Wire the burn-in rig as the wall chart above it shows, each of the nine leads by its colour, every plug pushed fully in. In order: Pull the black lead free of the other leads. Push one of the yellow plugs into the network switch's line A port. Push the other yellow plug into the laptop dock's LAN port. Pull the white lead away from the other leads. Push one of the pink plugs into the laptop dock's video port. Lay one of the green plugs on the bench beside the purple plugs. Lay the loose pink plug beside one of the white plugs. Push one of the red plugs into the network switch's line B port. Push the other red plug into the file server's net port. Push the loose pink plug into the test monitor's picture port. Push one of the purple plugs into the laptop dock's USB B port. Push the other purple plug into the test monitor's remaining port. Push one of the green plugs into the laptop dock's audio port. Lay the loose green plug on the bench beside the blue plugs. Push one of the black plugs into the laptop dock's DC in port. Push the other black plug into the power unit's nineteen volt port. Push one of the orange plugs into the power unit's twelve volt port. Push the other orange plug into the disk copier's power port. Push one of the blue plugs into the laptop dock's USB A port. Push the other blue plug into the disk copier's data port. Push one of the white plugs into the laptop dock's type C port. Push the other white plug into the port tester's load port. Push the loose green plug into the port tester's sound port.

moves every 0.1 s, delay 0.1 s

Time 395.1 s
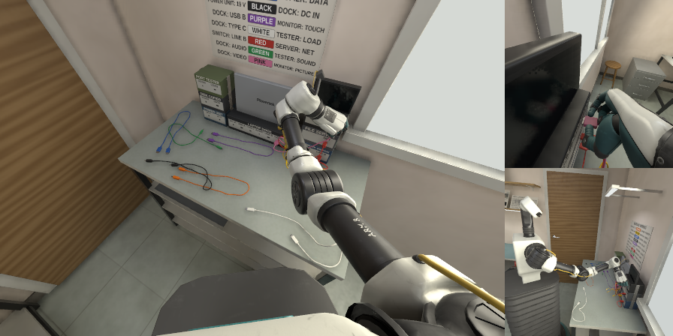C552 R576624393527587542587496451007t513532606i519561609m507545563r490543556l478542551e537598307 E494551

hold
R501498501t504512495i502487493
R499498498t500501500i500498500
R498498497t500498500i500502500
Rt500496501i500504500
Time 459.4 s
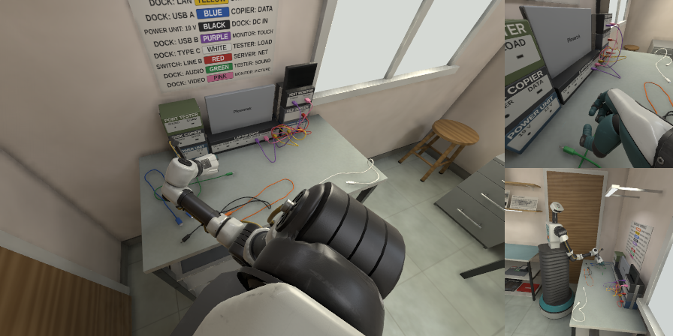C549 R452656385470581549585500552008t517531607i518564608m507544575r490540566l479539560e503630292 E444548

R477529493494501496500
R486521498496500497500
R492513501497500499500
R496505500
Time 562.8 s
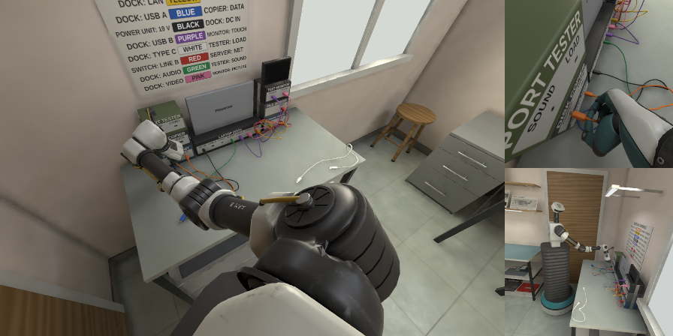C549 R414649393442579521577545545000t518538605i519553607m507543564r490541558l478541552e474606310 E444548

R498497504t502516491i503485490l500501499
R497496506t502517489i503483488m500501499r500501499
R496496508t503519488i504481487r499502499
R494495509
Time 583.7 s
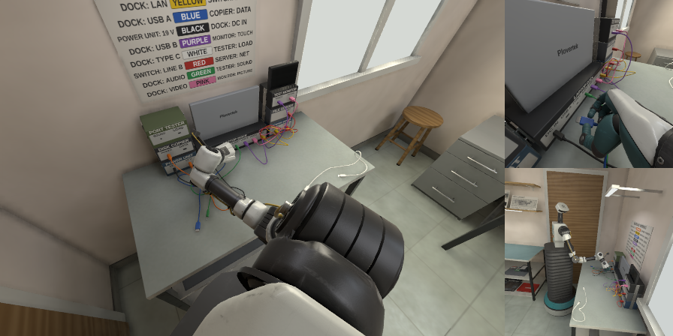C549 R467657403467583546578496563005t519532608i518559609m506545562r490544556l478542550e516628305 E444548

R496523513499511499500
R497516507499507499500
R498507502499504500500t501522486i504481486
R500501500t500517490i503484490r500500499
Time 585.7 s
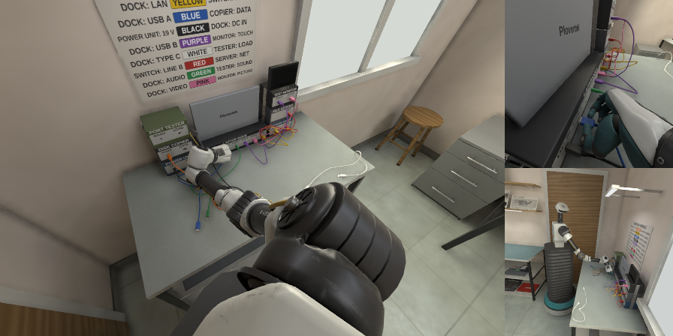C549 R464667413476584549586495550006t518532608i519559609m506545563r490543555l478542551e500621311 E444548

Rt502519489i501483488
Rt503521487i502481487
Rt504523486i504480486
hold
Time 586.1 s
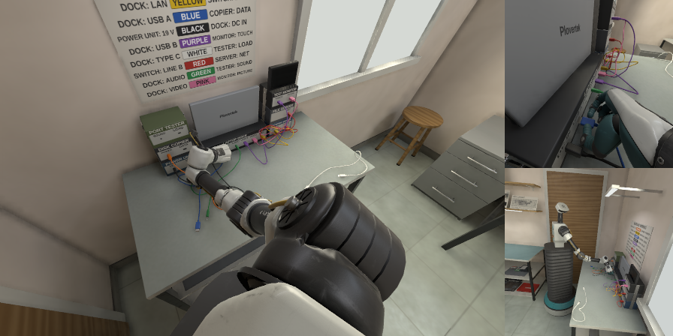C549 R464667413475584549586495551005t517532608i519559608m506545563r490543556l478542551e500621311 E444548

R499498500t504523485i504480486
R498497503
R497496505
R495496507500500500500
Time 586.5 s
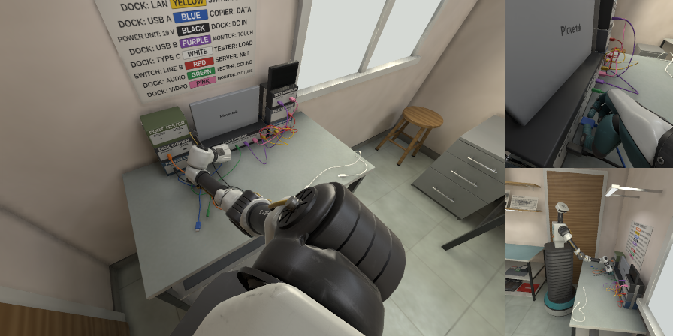C549 R464667413476584549586495551005t517532608i518559608m506545563r490543556l478542551e500620312 E444548

R494496509
R493497510
R493497510
R494498508
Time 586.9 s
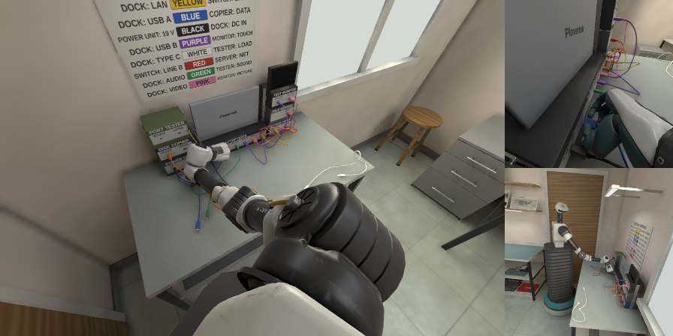C549 R462667416476584548586495551005t517532608i518559608m506545563r490543556l478542551e497618314 E444548

hold
R496498505
hold
hold
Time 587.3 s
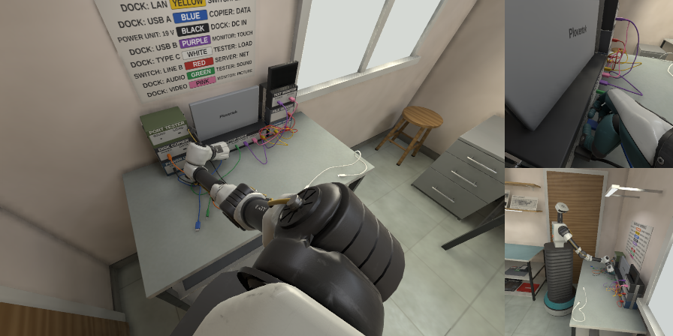C549 R462667417476584549586496551005t518532608i518559608m506545563r490543556l478542551e496617315 E444548

R499498500t502516492i503486492
R500498498t501504498i501496498
R500498497t500498500i500501500
R501499496t500496500i500504500
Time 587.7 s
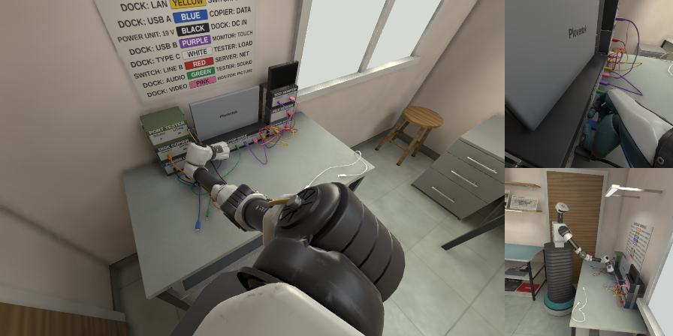C549 R462667416475584549586496551005t518532608i518559608m506545563r490543556l478542551e497617314 E444548

R504502490t500496500
R508505484t500499500i500504500m500499502r500499502l500499501
R510507482m500499504r500498502l501498502
R509507485t498500500r500499502
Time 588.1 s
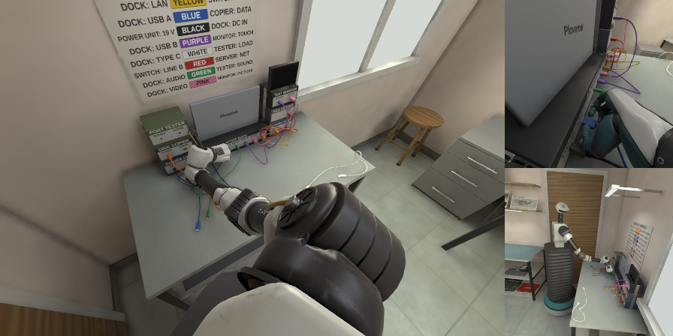C549 R464668413475584549586495551010t519529608i518563608m506544563r490543556l478542551e500620311 E444548

R505504491r500500502
Rt499500499m500500502r500500502l500500502
Rt500501499m500500504r500498503
Rt500506499i500495500m500500507r500498507l501499506
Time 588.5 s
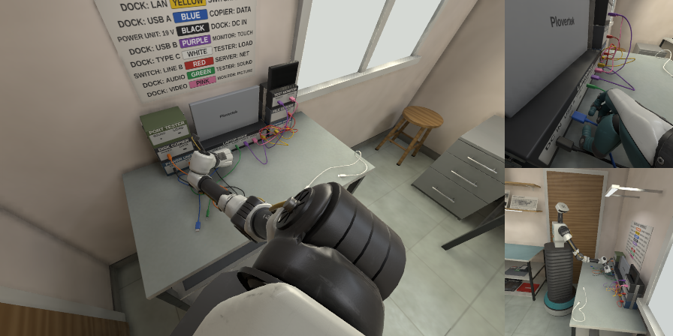C549 R466670409475584549586495551010t517529607i518564608m506544567r490542559l478540554e503623309 E444548

Rm500500506
Ri500494500
Ri500494500
Ri501494500
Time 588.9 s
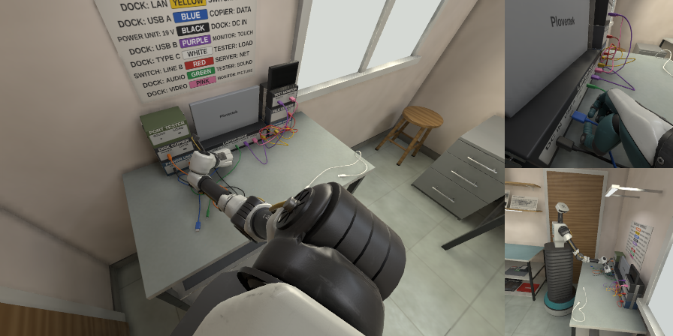C549 R466670409476584549586495551002t517534606i518559608m506543574r490540566l479539559e503623309 E444548

Rt500502500i501494499
Rt501502498i501496497
Rt501509495i502490494m500500497r500500497l500500498
Rt502514492i503486491
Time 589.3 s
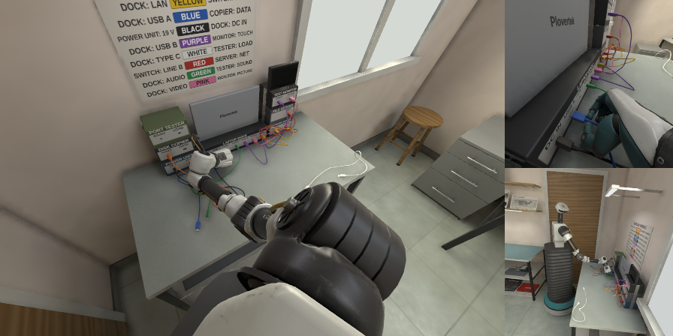C549 R466670409476584549586495551000t517535606i519554608m506543574r490540566l479539559e503623309 E444548

Rt502515492i503486491m500500497r500500497l501500497
R499498499t502517491i503485490m500500497r500500497
Rt502515492i503486491m500500497r500500497l501501497
Rm500500497r500500497
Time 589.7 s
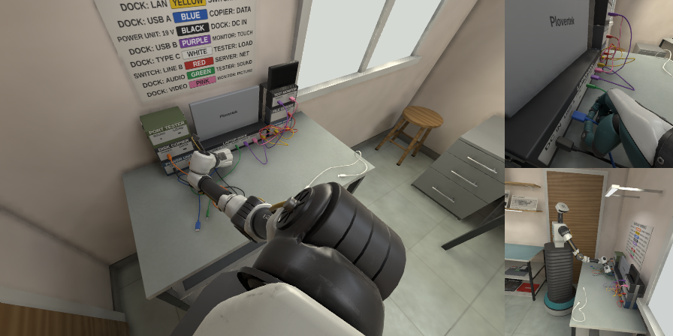C549 R466670409476584549586495551000t518537605i519551606m506544571r490540562l479539556e503623309 E444548

Rt502517490i504484489m500500497r500500497l500500498
Rt502519488i504482487m500500497r500501497l500500498
Rm500500497l500500498
Rm500500497r500501498l500501498
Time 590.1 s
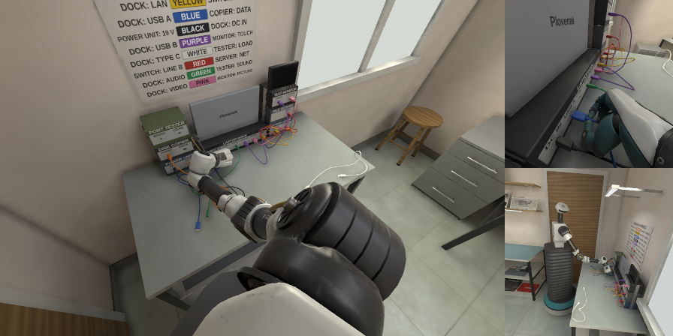C549 R466670409476584549586495551000t518538605i519551606m506544566r490540558l479540553e503623308 E444548

Rm500500497r500501498
Rm500501498l500501499
Rr500501499l500501499
R500499499r499502499
R500499500
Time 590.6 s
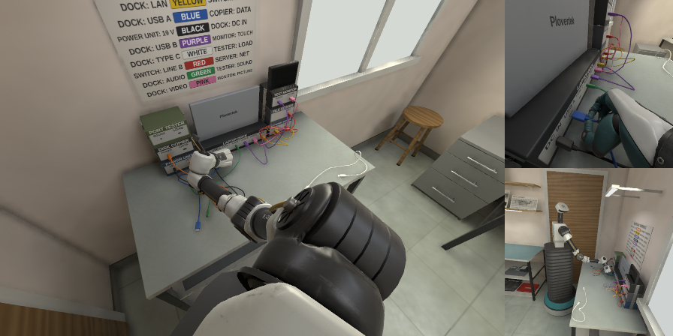C549 R466670409476584549586495551000t518538605i519551606m506545563r490542556l478541551e503623308 E444548

R499498502
R497497504
R495497506
R494496508500499500500i504482488
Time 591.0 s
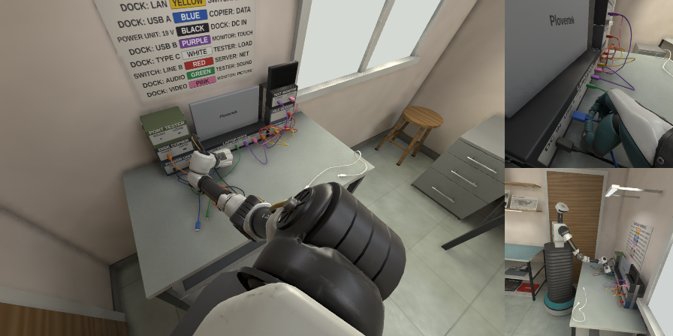C549 R466671410476584549586495551000t518539604i519551606m506545563r490543556l478542551e502623309 E444548

R492496509
R492496509
hold
R493495507
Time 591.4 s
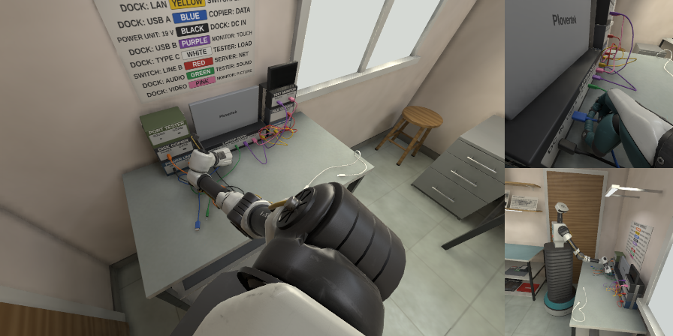C549 R465671412476584548586495551000t518539604i519551606m506545563r490543556l478542551e500621311 E444548

hold
hold
R497497502t502517490i504483489
R500498498500500500500t501511495i502491495m500499503r500499502l500499501
R500499497499500499500t500499501i500504500m500499504r500498506l501498506
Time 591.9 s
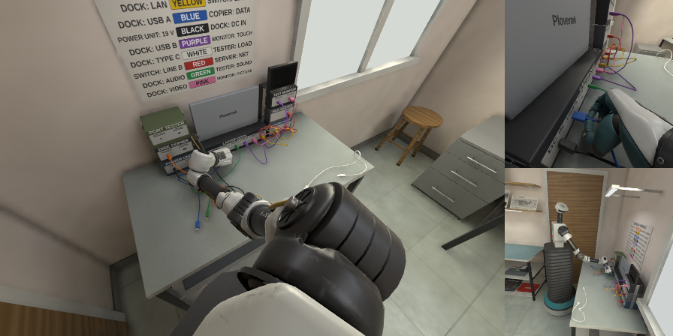C549 R465671412475584549586496551000t518539604i519551606m506545563r490543556l478542551e501622311 E444548

Rt499493503i498511501m500499510r501497507l501498505
R500497497t500492503i499511501r500499507l501499506
R501495497t500493501i499509502
R502492497t500498500i500503501m500500503r500500502l500500502
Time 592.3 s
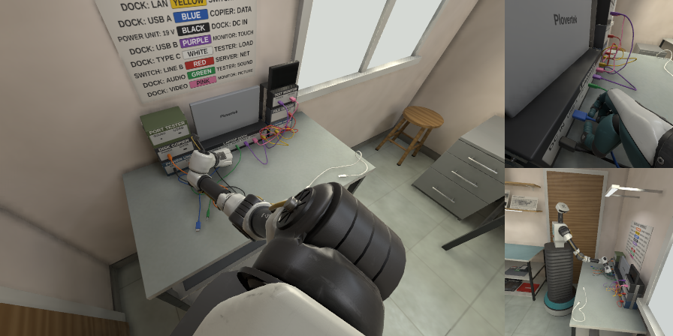C549 R466671410476584548586495551004t517533607i518561607m507543572r490540563l479539557e502622309 E444548

R502488497i500499500r500500502l500500502
R503483495r500500501l500500501
R504479492500499500500t500496500i499503500
R507479487500494500500
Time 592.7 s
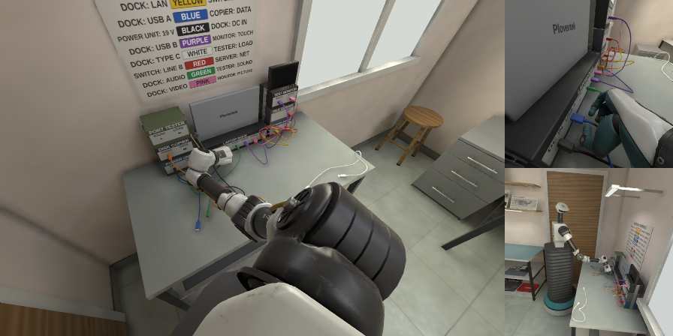C549 R466666409476584548586495551007t518531607i518563608m507543575r490540566l479539560e504623309 E444548

R511482482500487499500
R514485476499480499500
R514486472498475499500
R512489473497471499500
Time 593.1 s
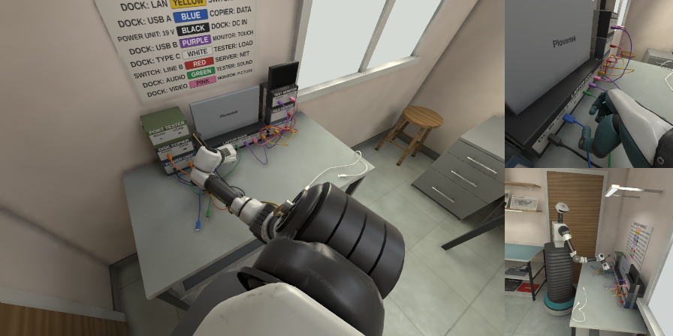C549 R470659402469585543576495565013t517527607i517567608m507543575r490540566l479539560e519628305 E444548

R509493477497469500500
R506497480497468500500
R504499483497469499500
R503500484497469499500
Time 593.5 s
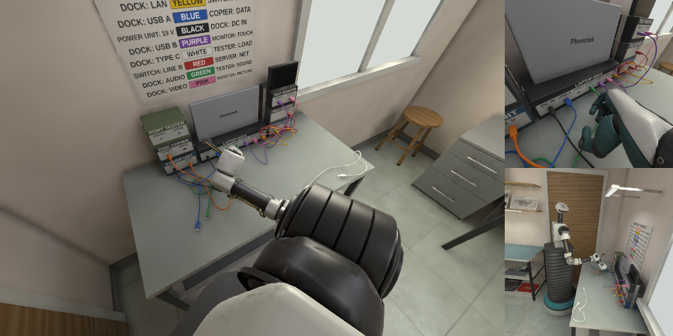C549 R473657391455587522541497591013t518527607i517567608m507543575r490540566l479539560e545625304 E444548

R502501485497469500500
R502502486497469500500
R502502486498468500500
R502501486498469501500
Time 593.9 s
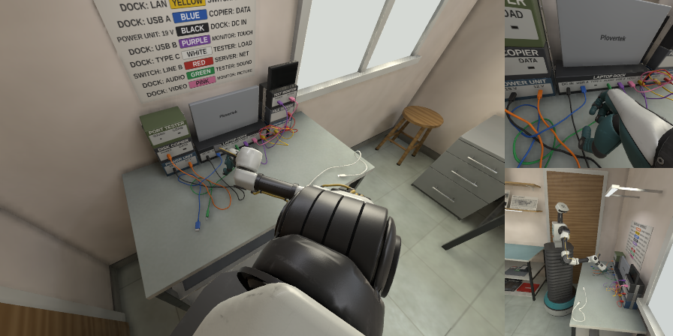C549 R474658384452588497497501600013t518527607i517567608m507543575r490540566l479539560e563611312 E444548

R503501487499471501500
R503500489500475501500
R502500491501480502500
R502499493501486502500
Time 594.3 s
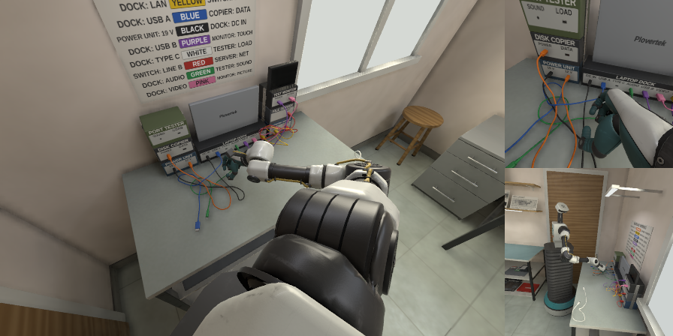C549 R475659377457587477456502590013t518527607i517567608m507543575r490540566l479539560e571596320 E444548

R501498495501491501500
hold
hold
R500499499
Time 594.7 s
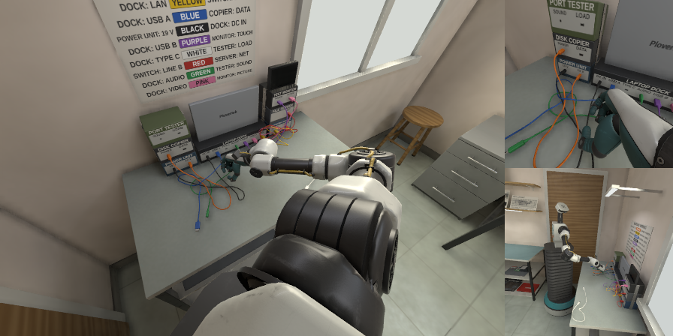C549 R476659374459587472443500582013t518527607i517567608m507543575r490540566l479539560e572591323 E444548

hold
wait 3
R500498498
hold
hold
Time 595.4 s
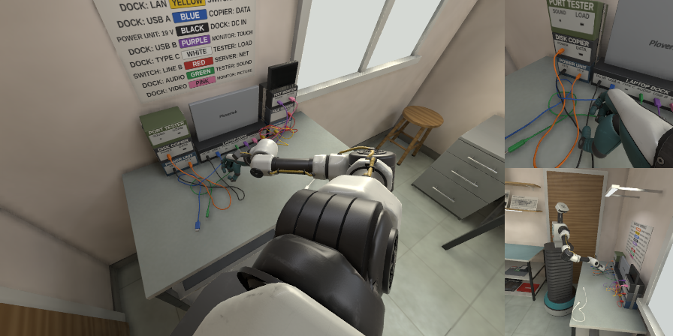C549 R476659374459587471443500582013t518527607i517567608m507543575r490540566l479539560e572590323 E444548

R499498499500499500500
hold
B502504500
B509514500
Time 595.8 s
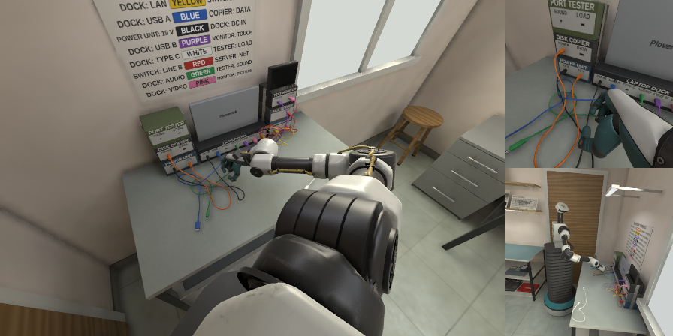C549 R476659374459587471442500582013t518527607i517567608m507543575r490540566l479539560e572590323 E444548

B516525500
B518529500
B514522501
hold
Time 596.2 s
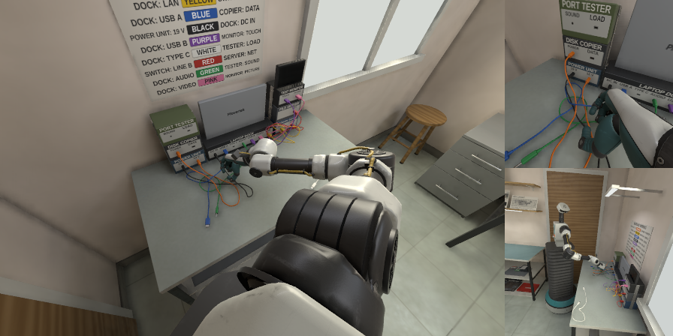C549 R476659374460587471442500582013t518527607i517567608m507543575r490540566l479539560e573591324 E444548

hold
hold
hold
hold
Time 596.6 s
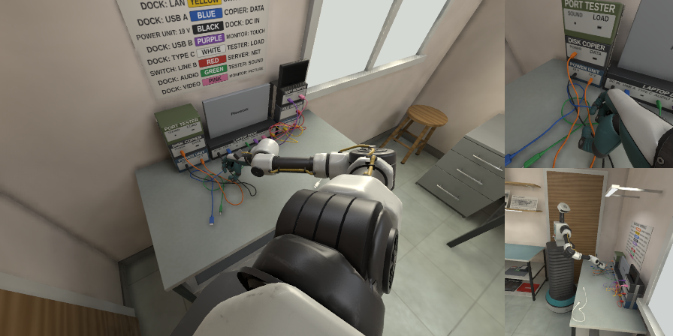C549 R477660374459587471442500582013t518527607i517567608m507543575r490540566l479539560e571589323 E444548

hold
hold
hold
hold
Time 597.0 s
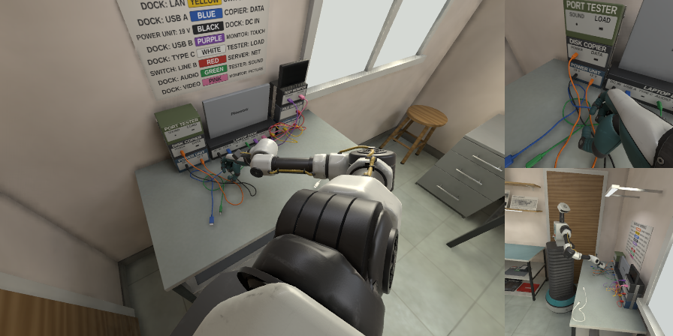C549 R477659374460587471442500582013t518527607i517567608m507543575r490540566l479539560e572590324 E444548

hold
R499497494501496499500
R498496486502492498500
R497494478503486498500
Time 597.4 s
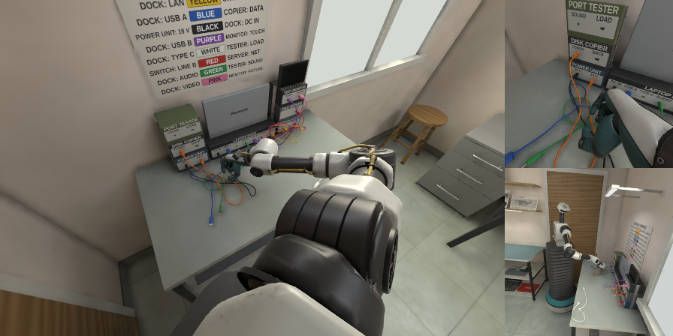C549 R476659373461587470439500579013t518527607i517567608m507543575r490540566l479539560e572589324 E444548

R496494471504481497500
R493493463505476496500
R490493457506472496500
R487495455506470498500
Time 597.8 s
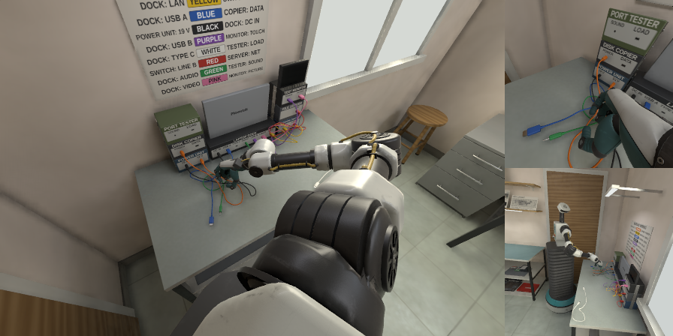C549 R475657360475591467419499558013t518527607i517567608m507543575r490540566l479539560e572582327 E444548

R485499457505470499500
R483508466501472500500
R481515476496474500500
R481520485493477500500
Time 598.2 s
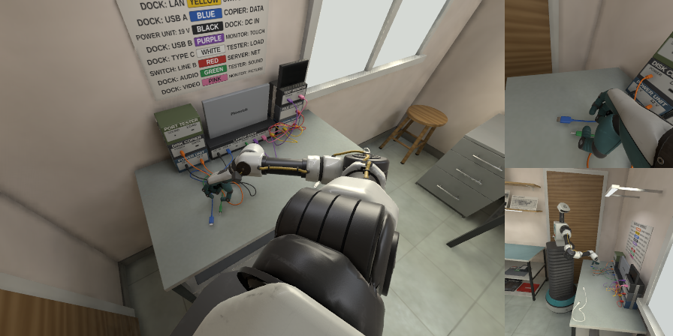C549 R470660344490593464402498520013t518527607i517567608m507543575r490540566l479539560e569594323 E444548

R484522493491481499500
R489520496492486498500
R493514496494490498500
R497507497497494499500
